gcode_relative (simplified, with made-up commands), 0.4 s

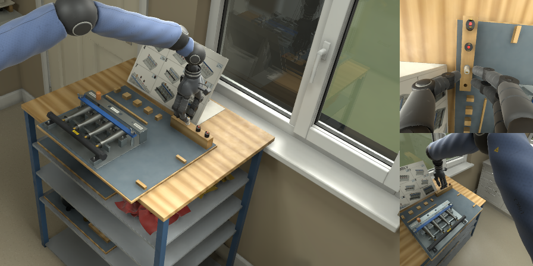R 435 -1117 1005, 1 0 -100, -68 73 0, 22, tips 0 -23 177, 15 22 178, -15 21 178. Base. Camera -1074 -880 2131, 77 -15 -62, -10 -99 12

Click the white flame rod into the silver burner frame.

G91 G1 X0.0 Y0.6 Z-16.6 A0.2 B0.3 C0.0 S6.8
M100 (thumb) 0.0 6.7 0.0
M100 (index) 0.0 -6.4 0.0
M100 (middle) 0.0 -6.5 0.0
